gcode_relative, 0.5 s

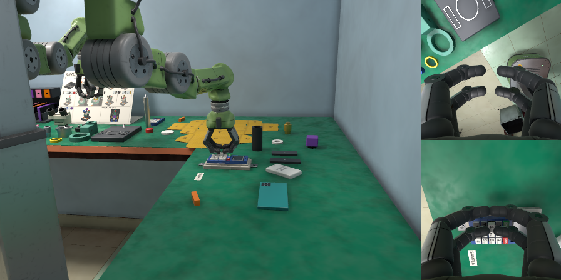R 553 -108 36, 9 3 -100, 43 -90 1, 0, tips 18 -8 130, 18 6 130, -18 11 130, -18 -10 130. L 448 429 200, 0 0 -100, -10 -100 0, 15, tips 18 16 131, 18 -15 131, -18 -14 130, -18 15 130. Base. Camera -392 -739 398, 78 56 -27, 58 -82 -3

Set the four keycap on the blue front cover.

T1 G91 G1 X-0.1 Y-0.1 Z-4.3
T1 M100 (thumb) 0.0 -1.5 0.4
T1 M100 (index) 0.0 3.2 1.5
T1 M100 (ring) 0.0 -0.9 0.2
T2 G91 G1 X0.0 Y0.0 Z0.0 A0.0 B0.0 C0.0 S15.2
